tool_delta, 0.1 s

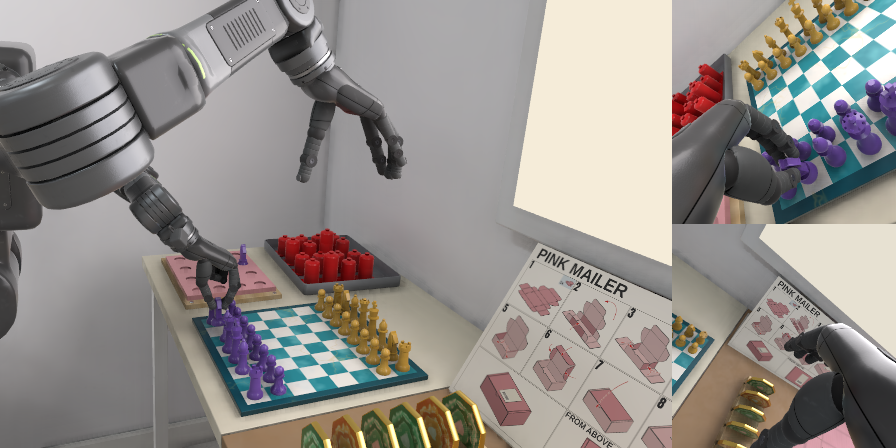R 24 153 771, 4 100 2, 91 -5 42, 96, tips 15 -12 123, 21 106 124, 4 106 125, -13 107 122, -28 104 102. L -193 492 1076, 4 100 2, -90 5 -43, 6, tips 16 -36 124, 24 -57 125, 7 -58 125, -10 -43 56, -22 -42 51. Base. Camera 565, 2 28 96, 100 -7 0

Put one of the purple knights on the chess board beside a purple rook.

R499500500500500500500t500500500 L500499502500500500494t501482494i497509496m499510496r500501500l501501500 B500500500
